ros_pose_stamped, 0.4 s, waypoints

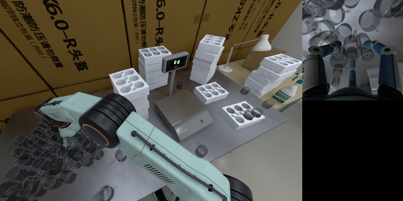R 455 445 902, -1 -1 -100, 71 -71 0, 62, tips 0 -39 146, 34 19 146, -34 20 146. Base. Head -22 47. Camera 48 180 1505, 63 -26 -73, -38 -93 0
pose: {position: {x: 0.4552, y: 0.4448, z: 0.9024}, orientation: {x: 0.924, y: 0.382, z: -0.004, w: 0.002}}
gripper: {position: 0.0622}
thumb: {thumb_x: 0.0000, thumb_y: -0.0390, thumb_z: 0.1462}
index: {index_x: 0.0338, index_y: 0.0193, index_z: 0.1461}
middle: {middle_x: -0.0342, middle_y: 0.0196, middle_z: 0.1463}
base: {forward: 0.0000, left: 0.0000, turn_left: 0.000}
head: {pan: -0.387, tilt: 0.820}

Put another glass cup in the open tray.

pose: {position: {x: 0.4551, y: 0.4448, z: 0.9010}, orientation: {x: 0.924, y: 0.382, z: -0.003, w: 0.002}}
gripper: {position: 0.0536}
thumb: {thumb_x: 0.0000, thumb_y: -0.0350, thumb_z: 0.1462}
index: {index_x: 0.0298, index_y: 0.0173, index_z: 0.1461}
middle: {middle_x: -0.0302, middle_y: 0.0176, middle_z: 0.1463}
base: {forward: 0.0000, left: 0.0002, turn_left: 0.000}
